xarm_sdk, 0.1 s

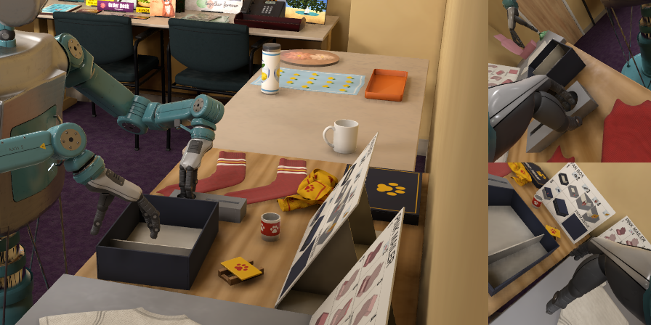R 499 -248 163, 0 0 -100, 94 34 0, 96, tips 15 -12 123, 21 106 124, 4 106 125. L 458 221 42, 0 0 -100, -6 100 0, 27, tips 15 -26 125, 21 -68 126, 4 -68 126. Base. Camera 1115 -1466 865, -27 89 -38, 95 30 2
right.set_servo_cartesian([499.1, -247.9, 163.2, -180.0, -0.1, 109.6])
right.set_gripper_position(850)
right.move_thumb(15.0, -12.0, 123.1)
right.move_index(21.2, 105.6, 124.3)
right.move_middle(4.1, 106.3, 125.3)
left.set_servo_cartesian([458.0, 221.0, 42.3, -179.7, -0.2, -176.6])
left.set_gripper_position(241)
left.move_thumb(15.1, -25.6, 124.5)
left.move_index(21.0, -67.9, 125.6)
left.move_middle(4.3, -67.8, 125.6)
base.move(0.0, 0.0, 0.0)

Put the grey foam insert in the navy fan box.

left.set_servo_cartesian([458.2, 221.0, 42.9, -179.8, -0.1, -176.5])
left.set_gripper_position(215)
left.move_thumb(15.2, -28.6, 124.5)
left.move_index(21.0, -65.0, 125.6)
left.move_middle(4.3, -64.9, 125.6)
